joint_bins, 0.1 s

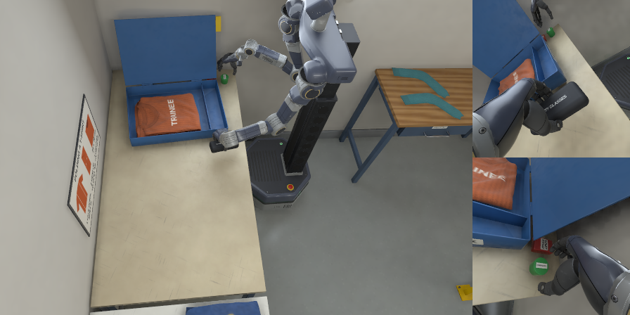R joints 42 -19 -24 121 -11 -66 5, 367 -277 898, 0 0 -100, 91 -42 0, 72, tips 15 4 124, 21 91 125, 4 90 125, -13 91 122, -28 92 108. L joints 3 22 24 83 29 -111 -97, 434 229 889, 0 0 -100, -15 99 0, 52, tips 15 -13 125, 21 -81 126, 4 -80 125, -12 -80 121, -27 -79 109. Torso joints 677. Base. Camera 643 1292 2462, -14 -52 -84, -99 11 10

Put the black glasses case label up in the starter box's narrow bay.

128 128 128 128 128 128 128 192 128 128 128 128 128 128 128 128 128 128 128 128 128 128 128 124 126 130 137 130 129 141 98 128 128 128 128 128 128 128 128 128 128 128 128 128 128 128 128 128 128 128
